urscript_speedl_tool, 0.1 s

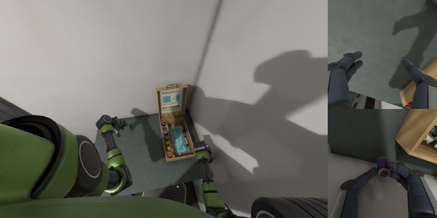R 317 937 205, 20 95 23, -59 -7 80, 21, tips 0 -19 145, 12 19 147, -12 20 146. L -315 849 379, 0 100 0, 82 0 57, 89, tips 0 53 146, 12 -53 147, -12 -52 147. Base. Camera 1016, 0 82 58, 100 0 0

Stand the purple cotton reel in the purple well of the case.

speedl(in_tool([0.053, 0.026, -0.129, -0.17, 0.04, -0.56]), a=5) # right
rq_move(242) # right
set_thumb([0.000, 0.000, 0.000]) # right
set_index([0.000, 0.000, 0.000]) # right
set_middle([0.000, -0.011, -0.007]) # right
speedl(in_tool([0.000, 0.000, 0.000, 0.00, 0.00, 0.00]), a=5) # left
rq_move(74) # left
set_thumb([0.000, 0.000, 0.000]) # left
set_index([0.000, 0.000, 0.000]) # left
set_middle([0.000, 0.000, 0.000]) # left
set_base([0.000, 0.000, 0.00])
